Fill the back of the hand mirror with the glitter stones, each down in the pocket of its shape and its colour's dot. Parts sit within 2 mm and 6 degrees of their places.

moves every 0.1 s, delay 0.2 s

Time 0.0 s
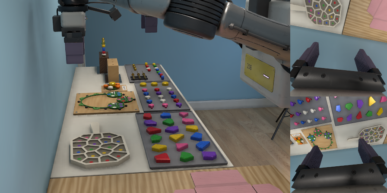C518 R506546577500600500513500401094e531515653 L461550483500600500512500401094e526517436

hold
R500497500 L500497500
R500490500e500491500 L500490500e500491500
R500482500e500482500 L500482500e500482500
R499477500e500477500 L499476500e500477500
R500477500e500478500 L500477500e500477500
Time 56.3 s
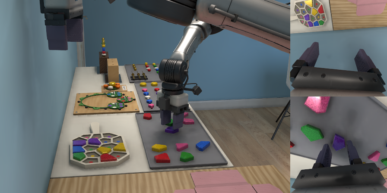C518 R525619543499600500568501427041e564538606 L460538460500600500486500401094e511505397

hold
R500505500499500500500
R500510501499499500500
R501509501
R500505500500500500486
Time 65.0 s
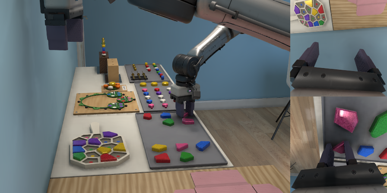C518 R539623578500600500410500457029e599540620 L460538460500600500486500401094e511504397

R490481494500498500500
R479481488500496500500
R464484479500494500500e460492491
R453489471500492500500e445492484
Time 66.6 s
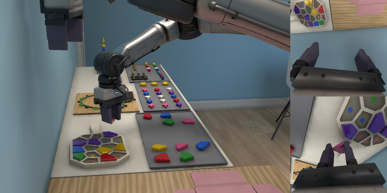C518 R473613538501600500435500424029e538540580 L460538460500600500486500401094e511504397

R480508489
R492507497
R499505502500499500500
R500503502500499500500
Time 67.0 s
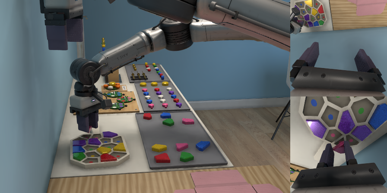C518 R458616528500600500442500419029e528546562 L460538460500600500486500401094e511504397

hold
hold
hold
hold
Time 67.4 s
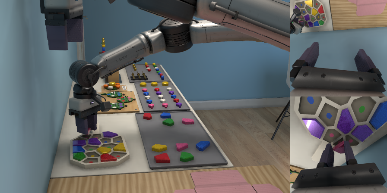C518 R457617529500600500442500418029e528547562 L460538460500600500486500401094e511504397

hold
R501504500
R502507500
R502508500
R501506500
R500504500
R499503499501500500510
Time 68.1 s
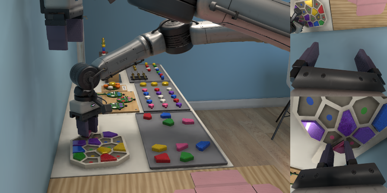C518 R458620529500600500442500418029e528548562 L460538460500600500486500401094e511504397

R500504499501500500505
R500502499500500500500
hold
hold
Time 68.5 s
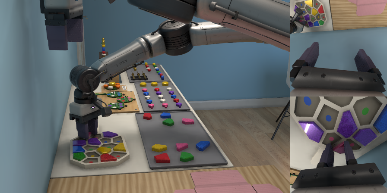C518 R458621529500600501442501418029e528549561 L460538460500600500486500401094e511504397

hold
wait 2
R501496501
R503491500500501500500
R512488498500506500500
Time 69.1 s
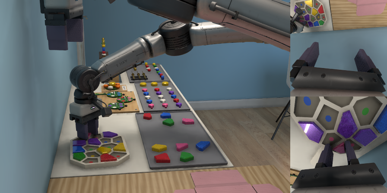C518 R458621529500600501442500418034e528549561 L460538460500600500486500401094e511504397

R524487495500513500500e508482522
R543490492500522500500
R558493489500530500500
R567497487500534499500
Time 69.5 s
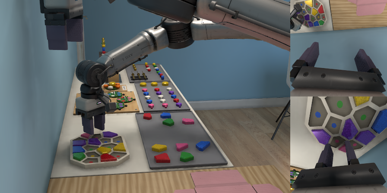C518 R465616527500600501432500427034e530544567 L460538460500600500486500401094e511504397

R568499487499535500500
R568500486499535500500
R569500487500535499500e514494520
R569501487500535499500
